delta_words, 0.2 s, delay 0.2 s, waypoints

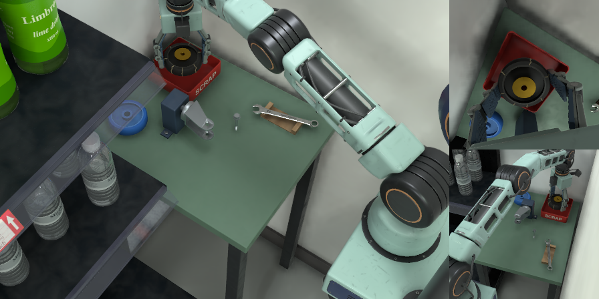R -80 1219 1107, 0 100 0, 99 0 15, 96. Camera 1287, 2 83 56, 100 -2 0

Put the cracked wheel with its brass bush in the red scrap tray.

R right 2 down 42 away 2 ccw 1 close 9
